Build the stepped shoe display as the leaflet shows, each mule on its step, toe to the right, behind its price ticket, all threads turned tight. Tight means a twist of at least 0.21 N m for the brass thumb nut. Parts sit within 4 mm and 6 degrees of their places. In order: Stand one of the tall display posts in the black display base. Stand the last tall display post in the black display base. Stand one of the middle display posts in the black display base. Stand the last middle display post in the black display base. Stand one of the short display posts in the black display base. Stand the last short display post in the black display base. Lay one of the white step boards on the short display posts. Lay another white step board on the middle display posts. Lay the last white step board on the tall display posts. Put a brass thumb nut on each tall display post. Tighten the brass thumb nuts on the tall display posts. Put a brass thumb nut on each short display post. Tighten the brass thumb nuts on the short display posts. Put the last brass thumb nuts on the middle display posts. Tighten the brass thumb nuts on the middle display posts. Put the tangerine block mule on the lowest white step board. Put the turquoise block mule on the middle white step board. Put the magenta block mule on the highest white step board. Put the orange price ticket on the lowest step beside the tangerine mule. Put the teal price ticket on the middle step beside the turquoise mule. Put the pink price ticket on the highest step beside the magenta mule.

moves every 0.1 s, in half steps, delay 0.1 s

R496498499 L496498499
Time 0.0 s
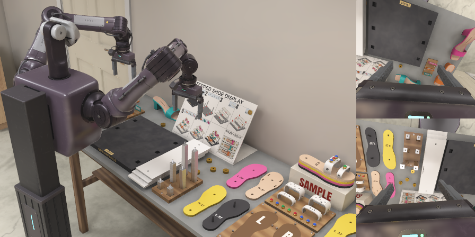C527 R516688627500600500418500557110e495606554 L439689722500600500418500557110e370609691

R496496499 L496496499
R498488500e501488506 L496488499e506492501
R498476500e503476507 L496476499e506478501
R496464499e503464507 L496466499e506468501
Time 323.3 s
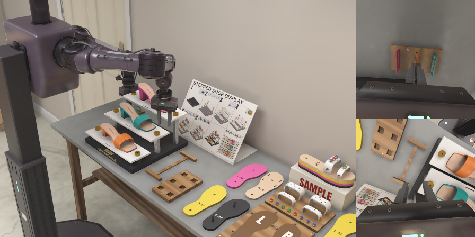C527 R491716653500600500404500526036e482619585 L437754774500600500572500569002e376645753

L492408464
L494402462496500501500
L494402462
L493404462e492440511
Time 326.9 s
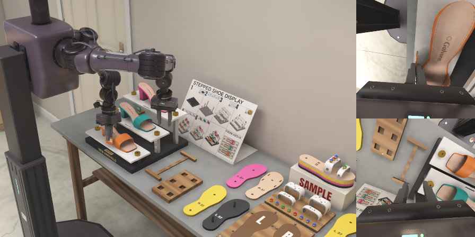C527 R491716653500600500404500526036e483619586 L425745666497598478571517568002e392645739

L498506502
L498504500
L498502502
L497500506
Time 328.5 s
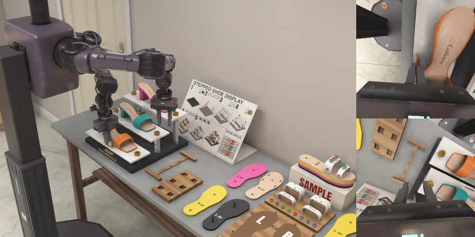C527 R491716653500600500403500526036e483619586 L423749666501600500572500570002e399646728

hold
hold
hold
hold
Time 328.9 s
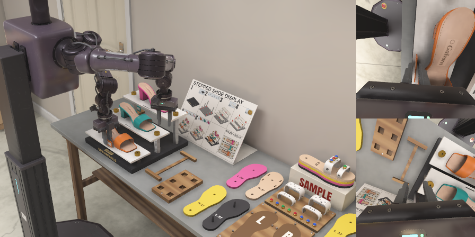C527 R491716653500600500404500526036e483619586 L423749667500600500572500570013e398646728

L498496498
L498480498
L498460500
L498442502e505466509
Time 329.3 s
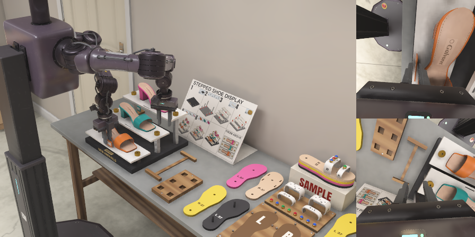C527 R491716653500600500404500526036e483619586 L423747666500600500572500570013e399645728

L498434502e506458509
L496444499e505468505
L496462499e501484504
L498480500
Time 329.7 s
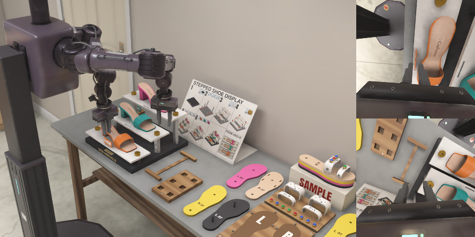C527 R491716653500600500404500526036e483619586 L423735666501600500572500570013e399638730

hold
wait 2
L496498499
B501500500
B507498500
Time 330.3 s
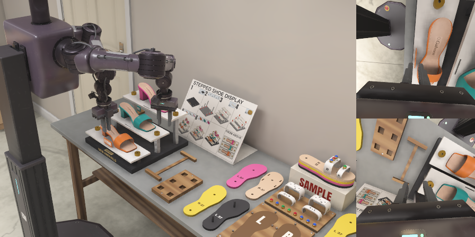C527 R491716653500600500404500526036e483618586 L423732666500600500572500570013e399637731

B518495500
B528492500
L507502505500500502500 B532491500
B528492500
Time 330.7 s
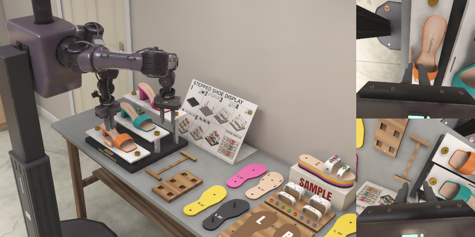C527 R497715656500600500404500526036e489618590 L429732669501600500572499570013e406637734

R496498499 B518495500
hold
hold
hold
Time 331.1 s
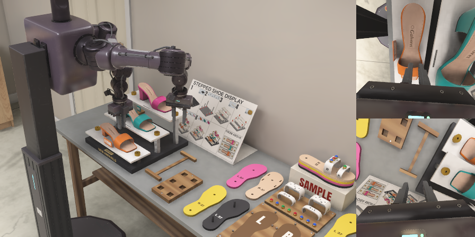C527 R507717662499600500403499526036e497618593 L439733675499600499572501570013e414637738

hold
hold
hold
hold
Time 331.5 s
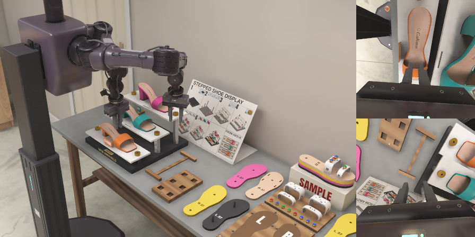C527 R504716660500600500404500526036e496618593 L436732673500600500572500569013e413637738

hold
hold
hold
L500482522500500500509
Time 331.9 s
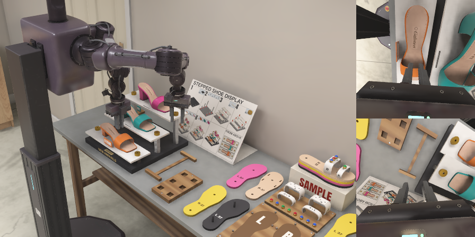C527 R505716661500600500403500526036e496618593 L437732674500600500572500570013e413637738

L504464545e488458532
L505448566e479430547
L503438576e468430555
L502442578e463428550
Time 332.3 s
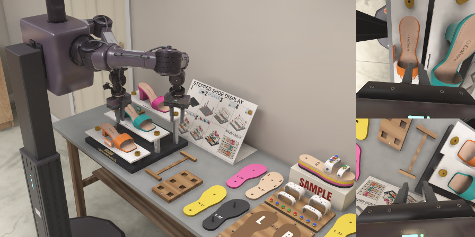C527 R505716661500600500404500526036e496619593 L438725682500600500572500570018e410628745

L502454580e460436544
L505472588
L505488596
L508494603
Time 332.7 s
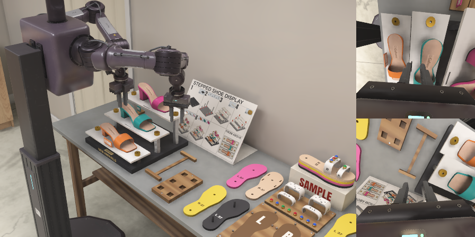C527 R505716660500600500404500526036e496619593 L439715701500600500572500570022e400615756

L508496605
L505496607
L506494605e457482525
L506496603e462488522
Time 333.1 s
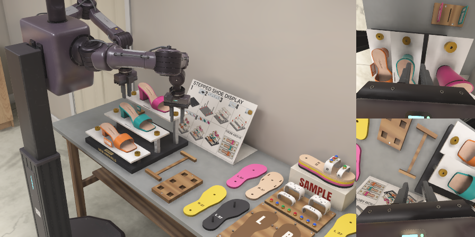C527 R505716661500600500404500526036e496619593 L441714724500600499572501570022e388613765

L506496603e464502520
L505502600e471510517
L505508596e482510511
L505526586e491512506
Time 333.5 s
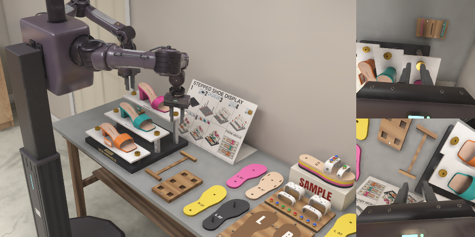C527 R505716660500600500404500526036e496619593 L443714747500600499572501570022e380612769

L505546574e502524502
L503564563502502498500e513534498
L502580555
L503588553
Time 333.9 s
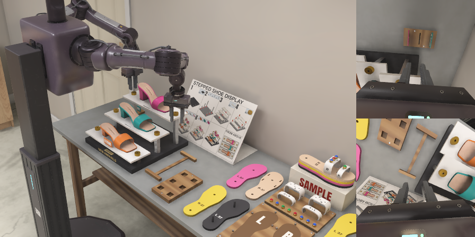C527 R505716661500600500404500526036e496619593 L444724764500600500572500569022e379617770

L502588555
L502586555
L501582551
L501566541
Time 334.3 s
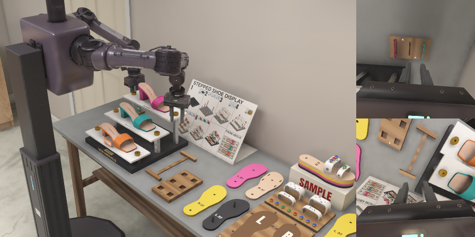C527 R505716661500600500404500526036e496619593 L445744776500600500572500569022e384630768

L499546528
L500522514
hold
hold
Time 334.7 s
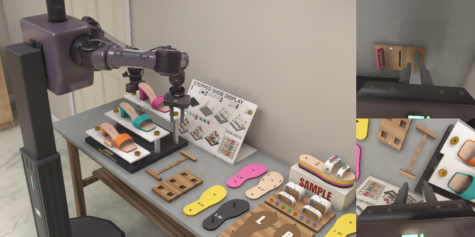C527 R505716661500600500404500526036e496619593 L445755783500600500572500569022e388638764

hold
L498514500
L498528500
L496532497e507542481
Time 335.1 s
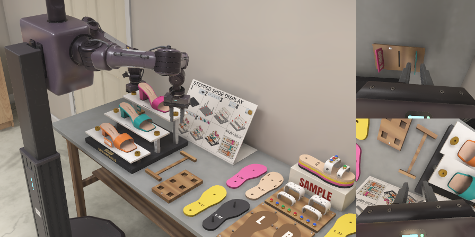C527 R505716661500600500404500526036e496619593 L446756783500600500572500569022e389639763

L496526499e507542481
L494516499
hold
hold
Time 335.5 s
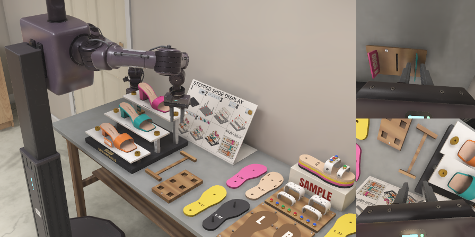C527 R505716661500600500404500526036e496618593 L446762783500600500572500569022e390646761

L496498499500498500492
hold
hold
L496498499500500500494
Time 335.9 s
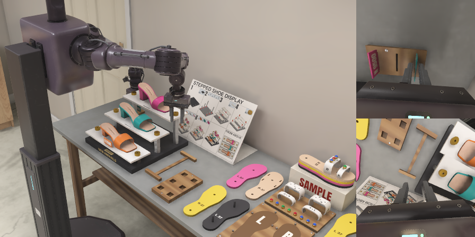C527 R505716661500600500404500526036e496618593 L446762783500600500572500570014e390646760

hold
L496498499500500500497
hold
L496498499500500500497
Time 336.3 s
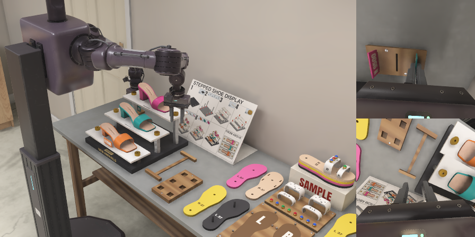C527 R505716661500600500404500526036e496618593 L446762783500600500572500570003e390646760

hold
hold
L496494499
L496478497
L496456497
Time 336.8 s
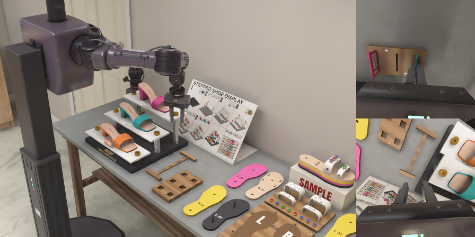C527 R505716661500600500404500526036e496618593 L446762783500600500572500570002e390646760

L497438491498500500500
L495426485
L496412477498500500500
L497400473
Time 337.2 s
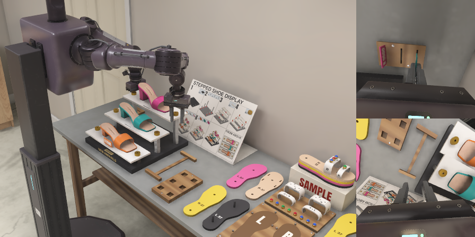C527 R505716661500600500404500526036e496618593 L446749782500600500572500570002e385637766

L497394473498500502500e485440516
Re503504505 L497394471e486440510
L496400465496500501500e486446508
L498410457
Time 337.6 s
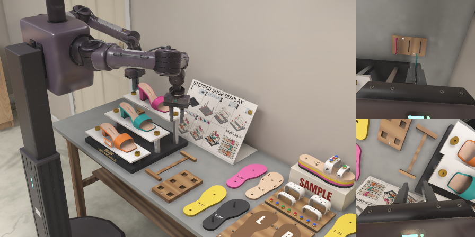C527 R505716661500600500404500526036e496619592 L446727776500600499572501570002e379624771

L496422440496500501500
L498430422494500501500e503462494
L499432414494500501500e508448489
L499432413494500501500e513442484
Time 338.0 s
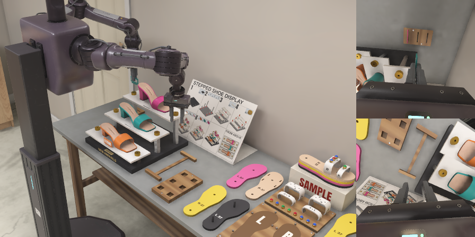C527 R505716661500600500404500526036e496619593 L446709763500600495572503570002e376614771

L497436414494500501500e515452482
L497446414494500501500e516454480
L497468416494500501500e522472481
L497490414494500501500e527496485
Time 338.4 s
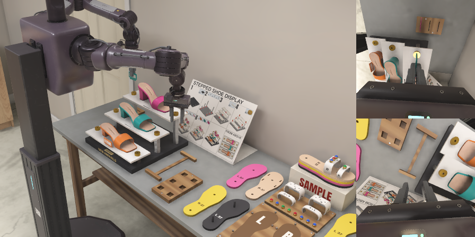C527 R505716660500600500404500526036e496619593 L447695744500600492572506569002e378602768

L498516408492500501500e535516486
L499536404492498501500
L499546400492498501500
L498546398494500501500
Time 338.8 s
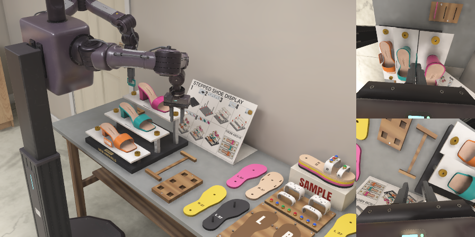C527 R505716661500600500404500526036e496619593 L447698724499599487571510570002e385604765

L497544400494500501500
L497544400492500499500
L497544402492500499500e549540462
L498546408494500501500e550538458
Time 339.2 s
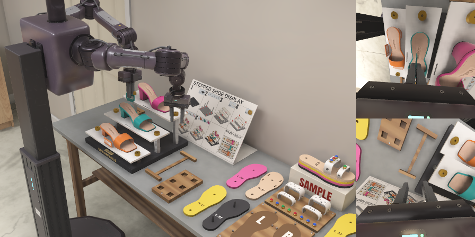C527 R505716660500600500404500526036e496619593 L448708701498598482571514569002e396613759

L498560433496500501500e541544465
L499570459496500499500
L497566483
L496554497
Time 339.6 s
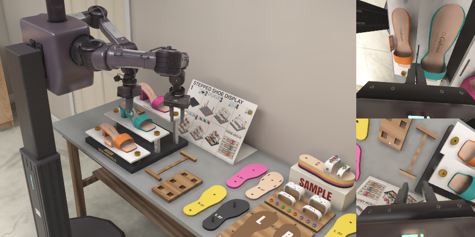C527 R505716660500600500404500526036e496619593 L448721686497598478571517568002e405623752

L496530501
hold
hold
hold
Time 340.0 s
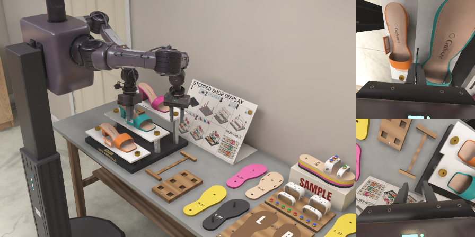C527 R505716661500600500404500526036e496619593 L448729685498597478571518568002e406628751

L490502510
L482508519
L483510515
L491508506
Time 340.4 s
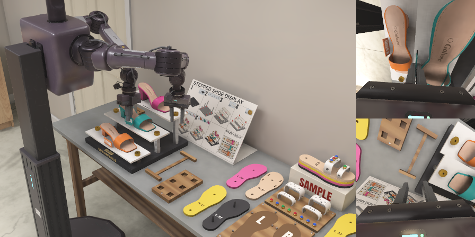C527 R505716660500600500404500526036e496619593 L446730687497597478571517568002e404628752

L497504504
L500502502
L497502504
L497502506
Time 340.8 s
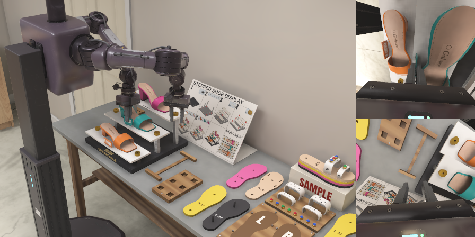C527 R505716661500600500404500526036e496619593 L446731688497597478571517568002e403629753

L495502507
L493502507504500499500
L494504501517502497500
L494508497529502497500
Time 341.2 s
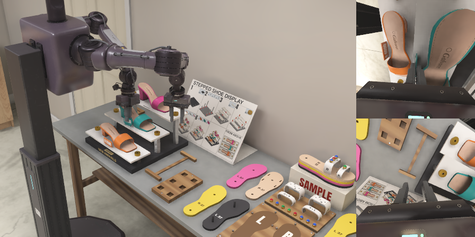C527 R505716661500600500404500526036e496619593 L445732689498598478571517568002e403629753

L495510495531500497500e542490447
L495508495525500496500e535490451
L496502497515500497500
hold
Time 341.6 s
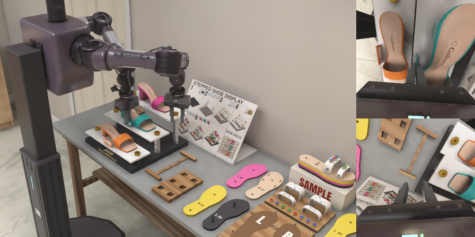C527 R505716660500600500404500526036e496619593 L445734687500600498572501570002e411627743

hold
hold
L496500499500500500511
hold
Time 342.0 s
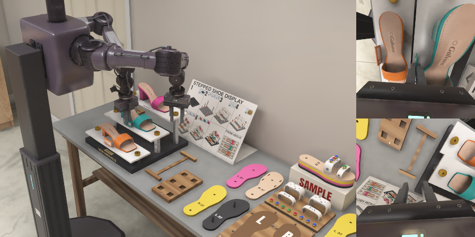C527 R505716661500600500403500526036e496619593 L445734688500600500571500570002e412627742

hold
hold
hold
hold
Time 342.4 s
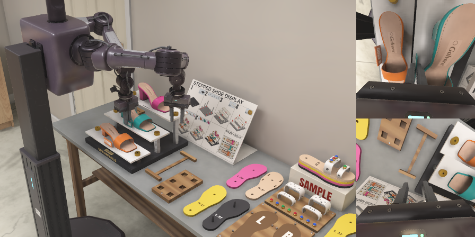C527 R505716661500600500404500526036e496619593 L445734687500600500571499570012e412627742

L498494500
L498470500
L497444504500500500509
L493430519
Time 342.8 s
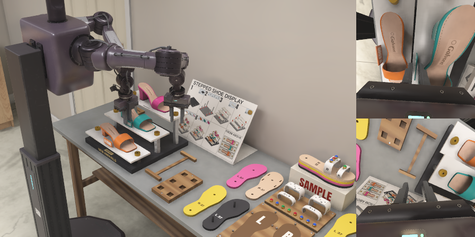C527 R505716661500600500404500526036e496619593 L445731687500600500572500570013e412625743

L487430538
L485446564
L481468584e450466554
L479484596e441474557
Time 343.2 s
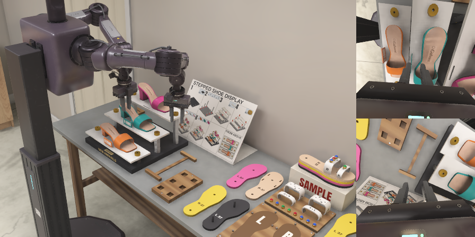C527 R505716660500600500404500526036e496619593 L443717696500600500572499570022e405617751

L478494604e433484559
L475500607e429488554
L475500607500502500500e433488543
L475502607e434490537
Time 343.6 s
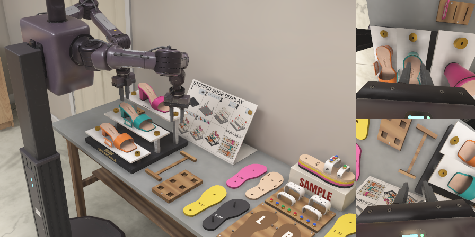C527 R505716661500600500404500526036e496619593 L438715718500600500572500570022e390612763

L477506606e438494532
L478510604
L479516596
L482542576
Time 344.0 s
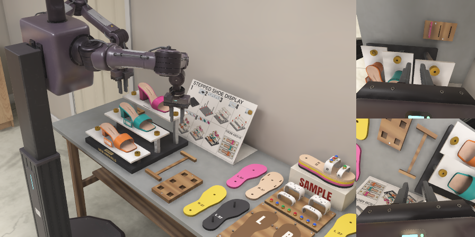C527 R505716661500600500404500526036e496619593 L434717742500600500572500569022e376611771

L486572556
L488590547e510546502
L490596545e510558502
L490596543e496578501
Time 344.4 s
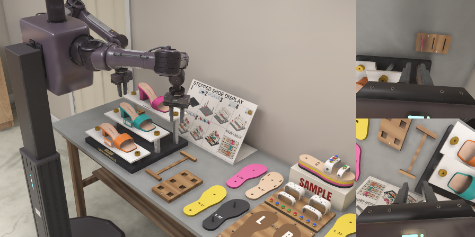C527 R505716661500600500404500526036e496619593 L430731756500600500572500569022e372618773

L486594542e492584499
L488576534
L494552523
L496526511
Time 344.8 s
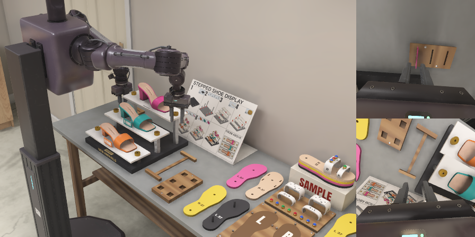C527 R505716661500600500404500526036e496619593 L428751765500600500572500569022e372633773

hold
hold
hold
hold
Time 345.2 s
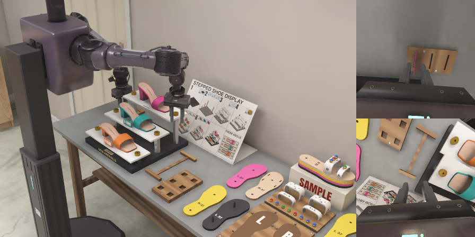C527 R505716661500600500404500526036e496619593 L428755766500600500572500569022e372635772

hold
L500500500
hold
hold
hold
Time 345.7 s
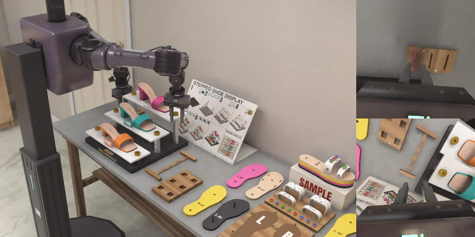C527 R505716661500600500404500526036e496619593 L428755766500600500572500569022e372635772

L496514497e501518496
L494528497e499534494
L492532499
L494526499
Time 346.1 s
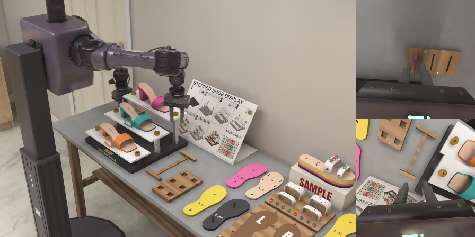C527 R505716661500600500404500526036e496619593 L428759766500600500572500569022e372639772

L496514497
L496504499
hold
L496498499500500500492
L498498500
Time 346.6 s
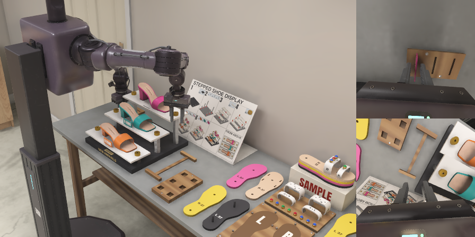C527 R505716661500600500404500526036e496619593 L428762766500600500572500569022e372641771

hold
hold
L498498500500500500492
L498498500500500500494
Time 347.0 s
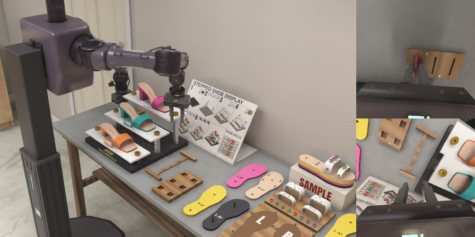C527 R505716661500600500404500526036e496619593 L428762766500600500572500569010e372641771

L498498500500500500496
L498500500500500500497
L498496500
L496478499
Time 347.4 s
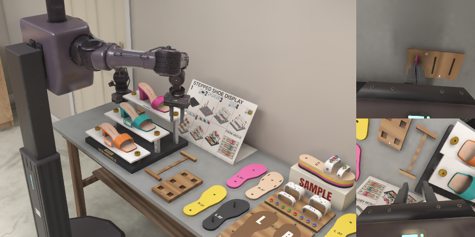C527 R505716661500600500404500526036e496619593 L428762766500600500572500569002e373641771

L498456498500500498497
L501438494
L504426491
L504410487498500502500
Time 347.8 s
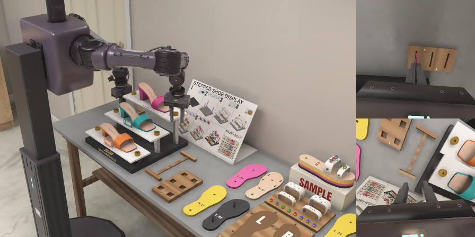C527 R505716661500600500404500526036e496619593 L428751765501600500572499569002e370637773

L507396483e497446508
L509392483498500502500e495444505
L509392483e495448503
L512398478496500501500e500452500
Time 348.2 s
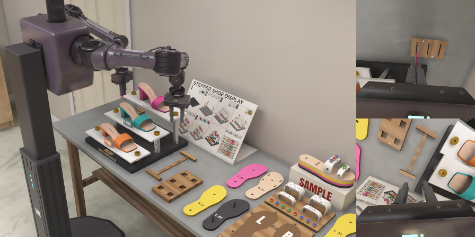C527 R505716661500600500404500526036e496619593 L431729762500600499572501569002e366625775

L515406470
L526416458496500501500e524456490
L534422445494500501500e542448481
L539424438493500503500e547444476
